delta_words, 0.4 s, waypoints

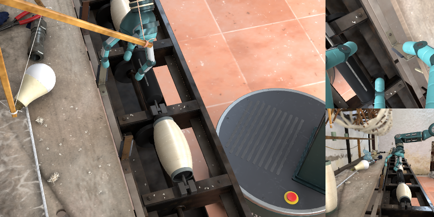R -54 1061 930, -32 89 -32, -76 -4 65, 84, tips 0 -50 152, 44 25 152, -44 25 152. Camera 1857, 3 80 60, 100 -4 0

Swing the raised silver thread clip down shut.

R right 7 up 9 near 4 tipleft 1 open 22t500490500i510506500m491505500
